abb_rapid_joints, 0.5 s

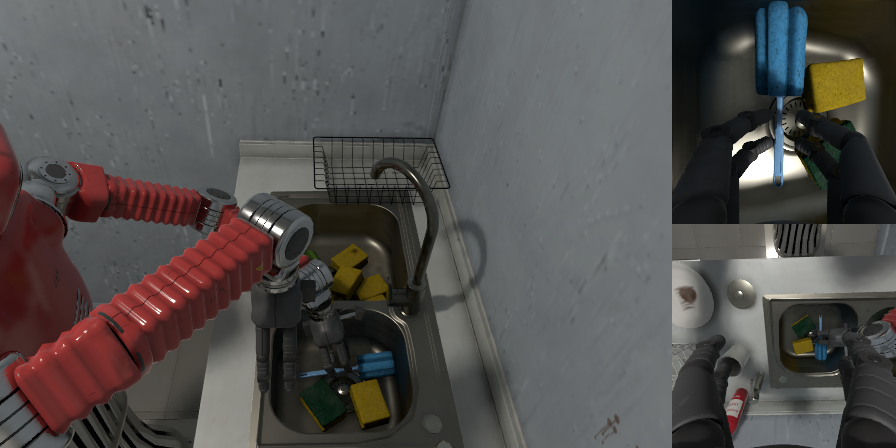R joints 143 21 -121 86 134 -86 -39, 513 -101 1131, 0 0 -100, 0 100 0, 126, tips 18 -74 147, 18 74 147, -18 74 147, -18 -74 147. L joints 62 26 -63 83 57 -71 142, 635 74 761, 30 -30 -91, 1 -95 31, 26, tips 18 21 146, 18 -21 146, -18 -21 146, -18 21 146. Torso joints 367. Camera 549 -532 1796, 6 72 -69, 100 -4 5
T_ROB_R: MoveAbsJ [142.8,20.6,-120.7,85.8,134.0,-85.6,-38.8], vmax, fine, tool0;
T_ROB_R: g_MoveTo 126.1;
T_ROB_R: Set_thumb [18.4,-73.8,146.7];
T_ROB_R: Set_index [18.4,73.7,146.7];
T_ROB_R: Set_middle [-18.4,73.7,146.7];
T_ROB_R: Set_ring [-18.4,-73.7,146.7];
T_ROB_L: MoveAbsJ [61.9,25.8,-63.4,83.2,56.9,-70.6,142.4], vmax, fine, tool0;
T_ROB_L: g_MoveTo 25.7;
T_ROB_L: Set_thumb [18.4,20.8,146.4];
T_ROB_L: Set_index [18.4,-20.9,146.4];
T_ROB_L: Set_middle [-18.4,-20.9,146.4];
T_ROB_L: Set_ring [-18.4,21.0,146.4];
Set_torso [367.0];

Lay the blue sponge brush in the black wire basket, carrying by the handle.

T_ROB_L: MoveAbsJ [60.7,25.3,-63.6,81.3,56.0,-68.8,141.2], vmax, fine, tool0;
T_ROB_L: g_MoveTo 7.1;
T_ROB_L: Set_thumb [18.4,10.9,146.4];
T_ROB_L: Set_index [18.4,-11.4,146.5];
T_ROB_L: Set_middle [-18.4,-11.4,146.5];
T_ROB_L: Set_ring [-18.4,11.7,146.4];
